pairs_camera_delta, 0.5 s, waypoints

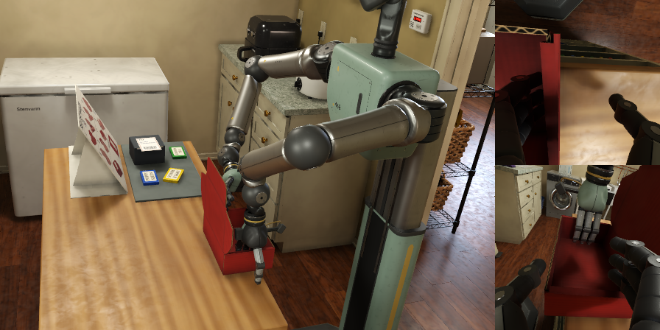R -17 126 1670, 21 65 -73, -89 -19 -42, 80, tips 0 -50 145, 23 48 146, 0 48 147, -23 48 146. L 13 295 1499, -4 94 33, 33 33 -89, 80, tips 0 50 145, 23 -48 147, 0 -48 147, -23 -48 146. Base. Camera 1821, 9 -89 -45

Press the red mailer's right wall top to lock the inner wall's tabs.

R: position x=-7 y=+28 z=+12 rotation rx=-0.1 ry=+0.1 rz=-0.1 grip=-1 thumb thumb_x=+0 thumb_y=+1 thumb_z=+0 index index_x=+0 index_y=+0 index_z=+0 middle middle_x=+0 middle_y=+0 middle_z=+0 ring ring_x=+0 ring_y=+0 ring_z=+0 | L: position x=+2 y=+15 z=+3 rotation rx=-3.0 ry=-0.2 rz=-1.2 grip=+2 thumb thumb_x=+0 thumb_y=-1 thumb_z=+0 index index_x=+0 index_y=-13 index_z=+0 middle middle_x=+0 middle_y=-2 middle_z=+1 ring ring_x=+0 ring_y=+2 ring_z=+1 | base forward=+0 left=+0 turn_left=+0.0
